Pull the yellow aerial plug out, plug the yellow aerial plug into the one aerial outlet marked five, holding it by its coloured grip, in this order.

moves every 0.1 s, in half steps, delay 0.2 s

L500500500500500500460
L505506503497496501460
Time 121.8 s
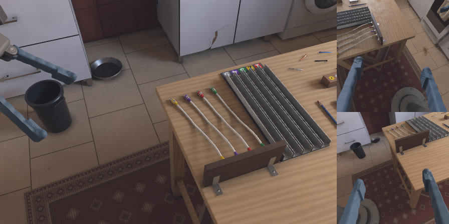C550 R522642262491554583599501510124e470627152 L446605344567574490482503402124e370602412

L515516509489492503460
L529530518481484505460
L542544523473476507473
L551552528467470508500
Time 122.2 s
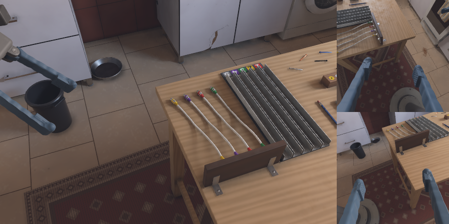C550 R522642262491554583599501510124e470627152 L447606344567574490484501401084e370603412

L554558530464466509500
L557560533463464508500
L557562533463464508500
L557562533463464508500
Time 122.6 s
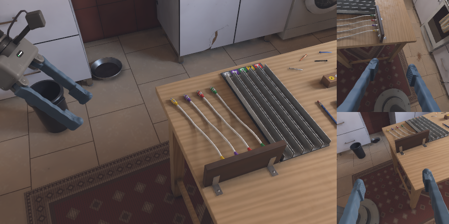C550 R522642262491554583599501510124e470627152 L455614349565575487500483402062e369610412

L558562535463464508500
L558560535463466508500
L559560534463466508500
L557560533463466508500
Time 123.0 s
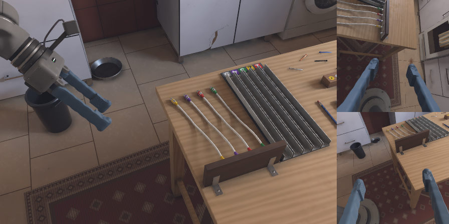C550 R522642262491554583599501510124e470627152 L464624354564575484520463409062e369620410

L557562533463464510500
L557562533463464510500
L559560534463464508500
L557560533463464508500e518562471
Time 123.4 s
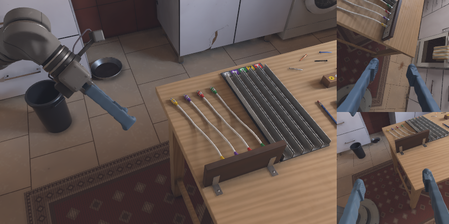C550 R522642262491554583599501510124e470627152 L473634359564575480538447424062e370629408

L559560534463464508500
L557562533463464508500
L559562534463464508500
L557562533463464508500
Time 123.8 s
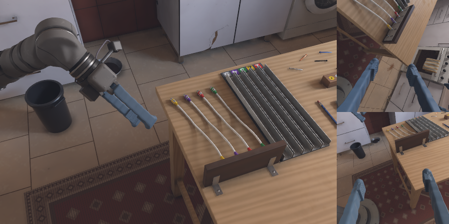C550 R522642262491554583599501510124e470627152 L482643364564573477554436445062e373638404

L559560534464464509500
L559560534464466509500
L559560534462466509500
L559560534462464509500
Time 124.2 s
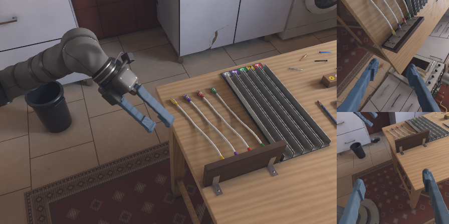C550 R522642262491554583599501510124e470627152 L492653369565571474565430471062e376646398

L559562534462464509500
L557560533464464509500
L556558532465466507500
L549550527470470507500
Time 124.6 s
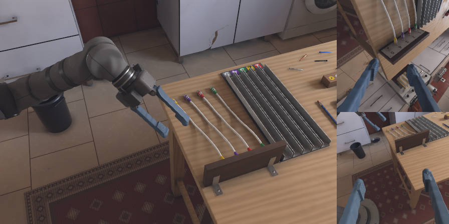C550 R522642262491554583599501510124e470627152 L501662374566569471572431499062e382652393

L539540524475476506500
L526526516484484504500
L514514508492490502500
hold
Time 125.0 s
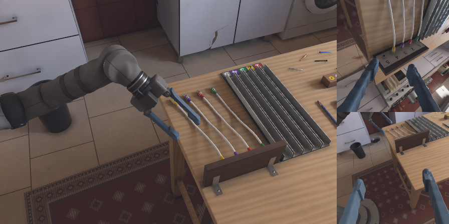C550 R522642262491554583599501510124e470627152 L509670379568567470573435521062e387656387

hold
hold
L516518493501500498460
L535536484
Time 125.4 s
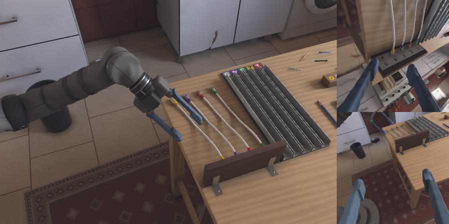C550 R522642262491554583599501510124e470627152 L510671379569567471573436525062e388657386

L561562469
L579578462
L589586458
L589586461501498498500
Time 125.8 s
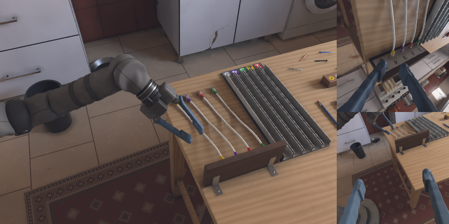C550 R522642262491554583599501510124e470627152 L516677377569566470573436525022e391658383

L577574465e566506437
L563562470
L548546478
L538538483
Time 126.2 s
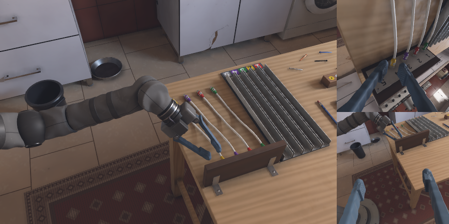C550 R522642262491554583599501510124e470627152 L529690371569566470572436525022e402659374

L526526488
L516514493
hold
hold
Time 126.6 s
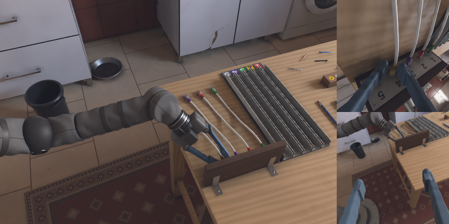C550 R522642262491554583599501510124e470627152 L535695368569566471572435525022e408659368

hold
L500500500500500500478
hold
hold
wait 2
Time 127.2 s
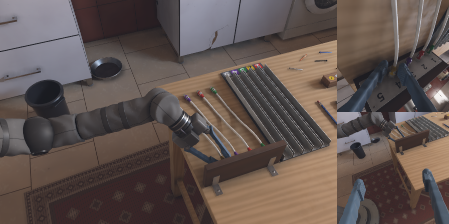C550 R522642262491554583599501510124e470627152 L535696368569566471572435525022e409659367

hold
L499500502
L497500510
L494500517
L491500527
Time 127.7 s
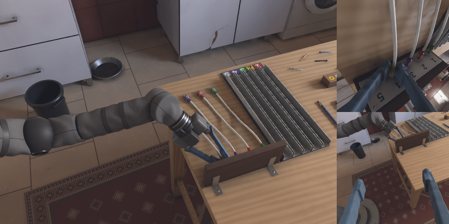C550 R522642262491554583599501510124e470627152 L535696368570566471572435525011e409659367

L488500535
L488500535
hold
R500500500
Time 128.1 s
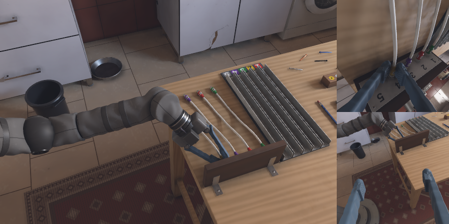C550 R522642262491554583599501510124e470627152 L535696369569566470572435525011e409658368

L500498500
hold
hold
L485500498
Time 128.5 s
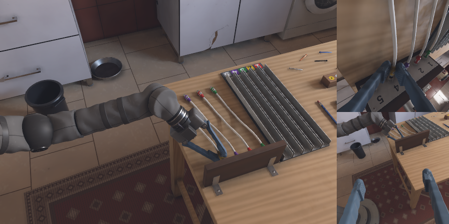C550 R522642262491554583599501510124e470627152 L534696373569566471572435525011e408658369

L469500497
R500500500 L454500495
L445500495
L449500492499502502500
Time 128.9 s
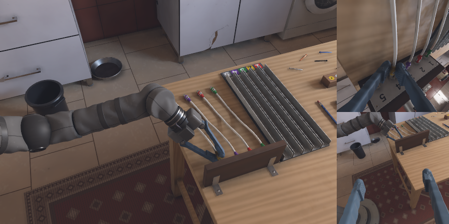C550 R522642262491554583599501510124e470627152 L531696372569566471572435525011e406659370

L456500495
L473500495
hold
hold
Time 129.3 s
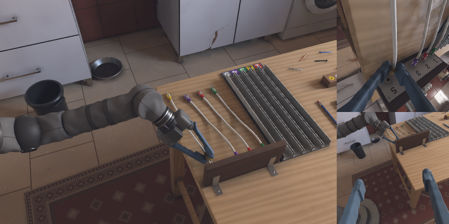C550 R522642262491554583599501510124e470627152 L524696372569566471572435525011e398663372

hold
hold
hold
hold
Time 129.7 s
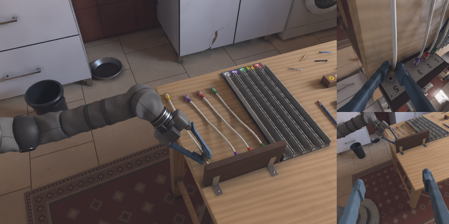C550 R522642262491554583599501510124e470627152 L522696371569566471573436525011e397664373

hold
hold
hold
hold
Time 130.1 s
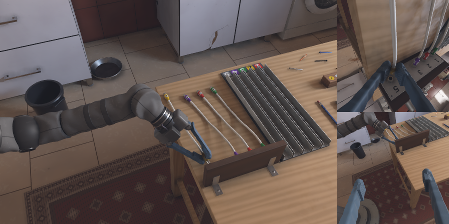C550 R522642262491554583599501510124e470627152 L522696371569566471573436525011e397664373

hold
hold
hold
hold
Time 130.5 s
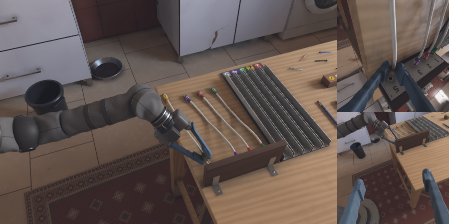C550 R522642262491554583599501510124e470627152 L522696371569566471573436525011e397664373

hold
hold
hold
hold
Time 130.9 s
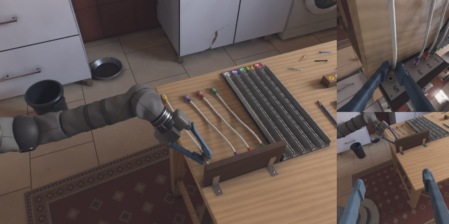C550 R522642262491554583599501510124e470627152 L522696371569566471573436525011e397664373

hold
hold
hold
hold
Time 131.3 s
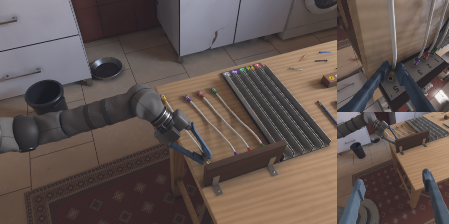C550 R522642262491554583599501510124e470627152 L522696371569566471573436525011e397664373

hold
hold
hold
hold
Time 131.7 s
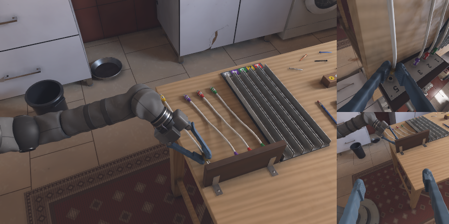C550 R522642262491554583599501510124e470627152 L522696371569566471573436525011e397664373

hold
L501500498497504498500
L503500495492508498500
L504502493489514495500
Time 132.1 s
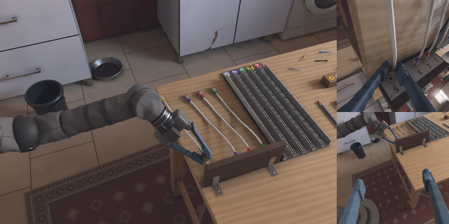C550 R522642262491554583599501510124e470627152 L522696371569566471573436525011e397664373

L505502491486516496500
L505502491486516496500
L505500491486516496500
L505500491487514494500
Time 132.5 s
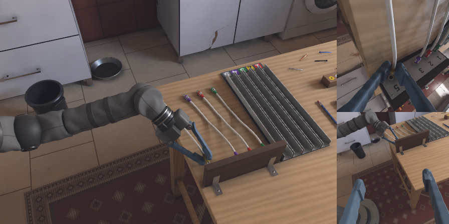C550 R522642262491554583599501510124e470627152 L523696370568564463573436524011e398663373

L504500493489512495500
L503500495491508495500
hold
L501500498498502499500
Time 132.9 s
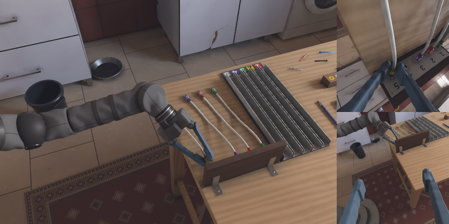C550 R522642262491554583599501510124e470627152 L524696369566558453573436522011e401661373

hold
hold
hold
hold
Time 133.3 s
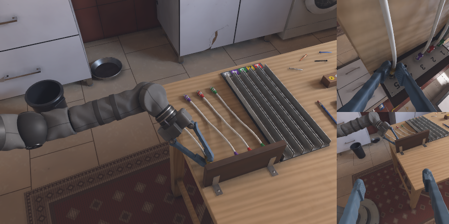C550 R522642262491554583599501510124e470627152 L524696369566557451573435522011e402660373

hold
L502500492
L505500484
L507500476
L507500476
L505500480
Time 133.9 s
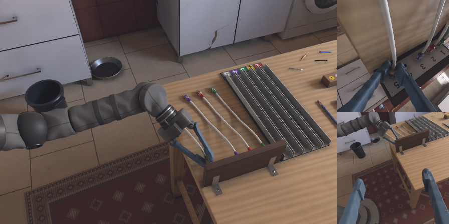C550 R522642262491554583599501510124e470627152 L524696368566557451573435522011e402660373

L505500484
L504500482
L505500480
L506500478
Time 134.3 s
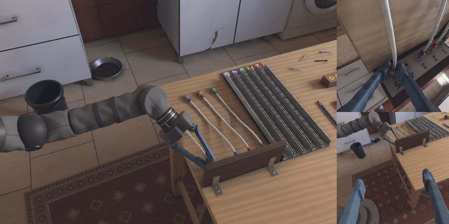C550 R522642263491554583599501510124e470627152 L525696366566558452573435523011e402661372

L507500476
L508500472
L510500468
hold
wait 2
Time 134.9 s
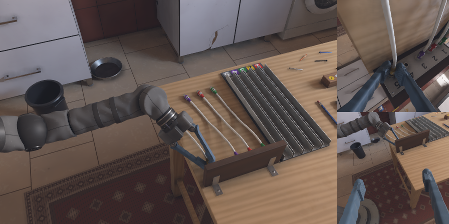C550 R522641263491554583599501510124e470627152 L525696366566558453573435523010e402661372

L507500476
L504500486
L501500494
L498500503
L495500511
L493500519
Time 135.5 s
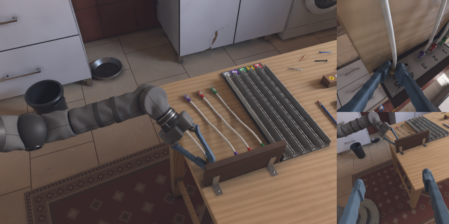C550 R522642262491554583599501510124e470627151 L525696366566558452573435522011e402661372

R500500500 L491500527
L491500527
L493498519
hold
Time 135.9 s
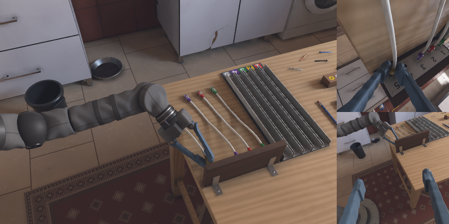C550 R522642262491554583599501510124e470627152 L524696369566557451573435522011e402660373

R500500500 L499500506
hold
L499500502
hold
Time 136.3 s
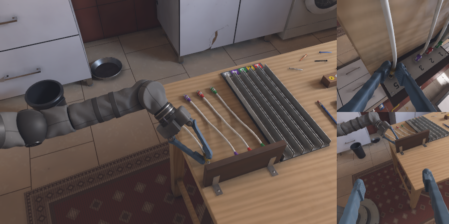C550 R522642262491554583599501510124e470627152 L523696371566557451573436522011e402659374

hold
L502500492
L508500479e505508484
L513500468
L514500462
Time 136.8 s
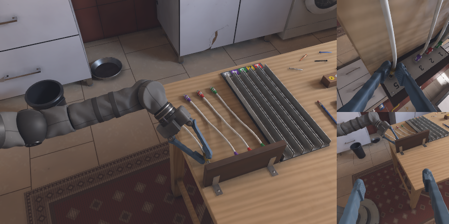C550 R522642262491554583599501510124e470627152 L523696371566557451573436522011e402659374

L511500467
L507500476
L503500483
L504500482
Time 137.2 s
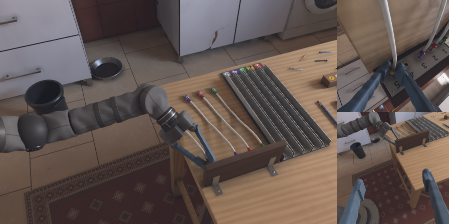C550 R522642262491554583599501510124e470627152 L525696366566558452573435522011e403661372

R500500500 L505500480
L506500478
L508500475
L509500470
hold
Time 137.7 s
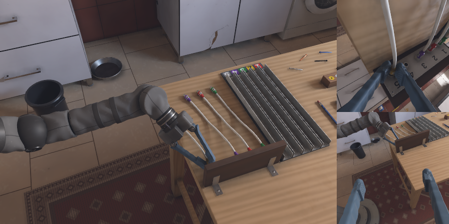C550 R522641263491554583599501510124e470627152 L525696366566558452573435523011e402661371

hold
hold
L506500478
L504500486
L500500496
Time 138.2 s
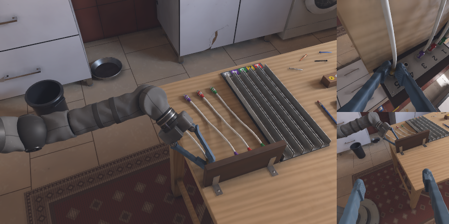C550 R522641263491554583599501510124e470627152 L525696366566558453573435523010e402661371

L498500503
R501500498 L495500511
L493500519
L491500527
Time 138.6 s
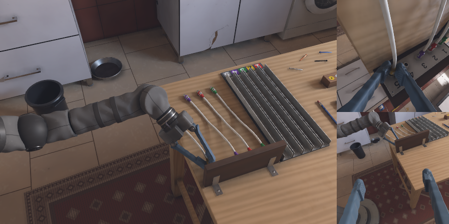C550 R522641262491554583599501510124e470627152 L525696366566558451573435522011e402661372

R500500500 L490500529
L492500521
hold
hold
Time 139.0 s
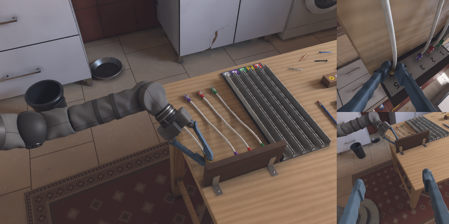C550 R523641262491554583599501510124e470627152 L523696370566557451573436522011e402660373

R500500500
L500498500
hold
hold
hold
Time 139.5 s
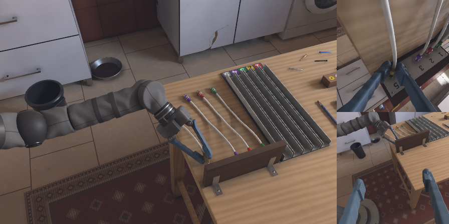C550 R523641262491554583599501510124e470627152 L523696371566557451573436522011e402660374

L503500490
L508500479
L511502467
L512502465
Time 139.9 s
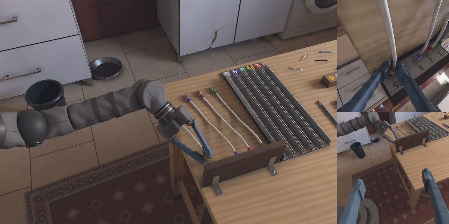C550 R523641262491554583599501510124e470627152 L523696371566557451573436522011e402659374

L509502473
L507500481
L503500488
L504500486
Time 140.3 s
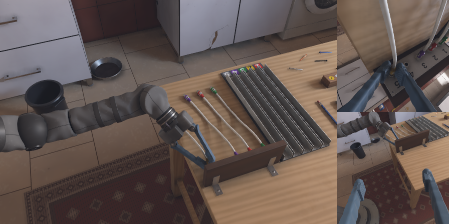C550 R522641262491554583599501510124e470627152 L525696366566558451573435522011e402661372

L505500484
R500502500 L506500483
L506500478
L508500475
hold
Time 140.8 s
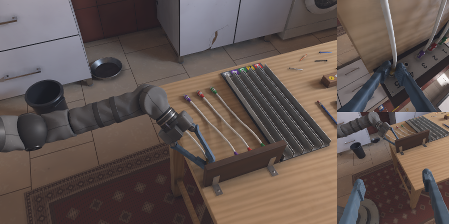C550 R522642262491554583599501510124e470627152 L525696366566558452573435522011e402661372

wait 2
L505500484
L500500496
L496500507
L494500517
